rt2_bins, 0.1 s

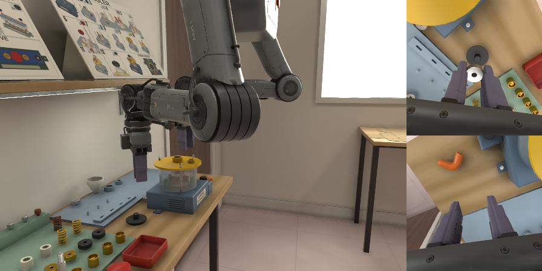R 218 -164 146, 0 1 -100, 22 97 1, 39. L 235 132 126, 1 0 -100, -64 77 0, 24. Base. Camera -174 819 383, 31 -93 -19, -95 -31 -1

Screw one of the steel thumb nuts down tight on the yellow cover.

0 127 122 127 128 128 130 148 114 116 136 128 128 155 255 128 128 128
